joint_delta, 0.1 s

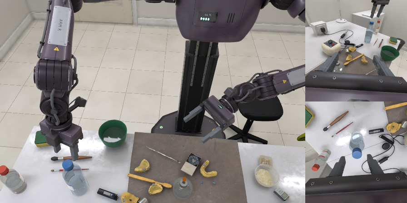R joints 108 55 -124 73 -66 8 128, 575 -450 237, 16 -7 -98, 33 94 -2, 55. L joints 61 48 -110 120 19 -21 -123, 439 -50 224, 55 -76 -35, -81 -59 0, 88. Torso joints 802. Camera 939 -147 913, -66 -7 -75, -10 100 0

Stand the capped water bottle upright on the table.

R538588508647526376543500 L500500500499499500501500
